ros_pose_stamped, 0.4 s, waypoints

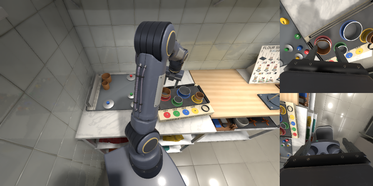R 369 -79 463, 0 0 -100, 0 -100 0, 110. L 373 462 164, 1 0 -100, 69 -72 1, 61. Base. Head 68 52. Camera 0 71 717, 23 57 -79, 93 -37 0
right_pose: {position: {x: 0.3686, y: -0.0793, z: 0.4635}, orientation: {x: 1.000, y: 0.000, z: -0.001, w: 0.000}}
right_gripper: {position: 0.1100}
left_pose: {position: {x: 0.3728, y: 0.4624, z: 0.1645}, orientation: {x: 0.928, y: 0.373, z: 0.004, w: 0.002}}
left_gripper: {position: 0.0612}
base: {forward: 0.0000, left: 0.0000, turn_left: 0.000}
head: {pan: 1.186, tilt: 0.909}

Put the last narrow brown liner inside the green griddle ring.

right_pose: {position: {x: 0.3686, y: -0.0792, z: 0.4635}, orientation: {x: 1.000, y: 0.000, z: -0.001, w: 0.000}}
left_pose: {position: {x: 0.2475, y: 0.5483, z: 0.1653}, orientation: {x: 0.918, y: 0.398, z: -0.001, w: 0.000}}
head: {pan: 1.184, tilt: 0.908}
